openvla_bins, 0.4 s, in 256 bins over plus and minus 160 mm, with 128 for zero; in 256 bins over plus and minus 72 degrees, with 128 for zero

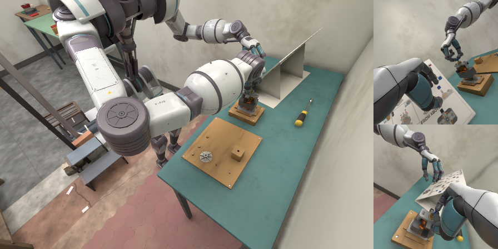R 305 -168 829, 19 56 81, 61 -71 34, 2, tips 24 41 132, 27 71 135, 9 56 79. L 375 -323 965, 31 93 20, -19 -15 97, 40, tips 21 -28 153, 30 -88 154, 6 -89 154. Base. Camera 1524, -12 -64 -76

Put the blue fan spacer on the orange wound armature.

129 132 133 128 128 128 0 128 128 128 128 128 128 128 128 128 128 128 128 128 128 128 86 128 128 128 128 128 128 128 128 128 128 128 128
